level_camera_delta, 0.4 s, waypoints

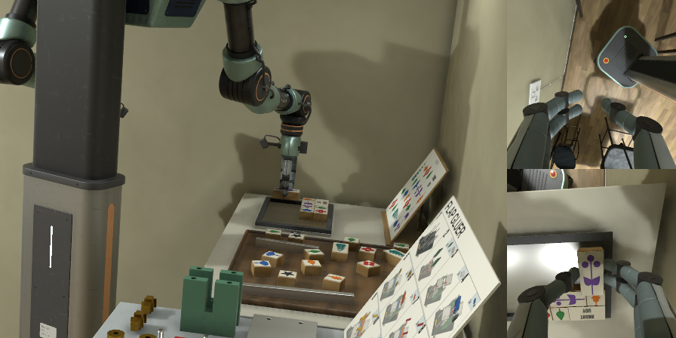R 131 504 2095, 0 100 0, 12 0 99, 31, tips 0 -24 145, 12 24 146, -12 24 146. L -377 442 2026, 0 100 0, 10 0 -100, 25, tips 0 22 145, 12 -21 146, -12 -21 146. Base. Camera 560, 2 21 98, 100 -9 0

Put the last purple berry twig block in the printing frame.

R507520504500500500485t500509497i500493498m500493498 L500500500500500500501t500501499i500500500m500500500 B500500500
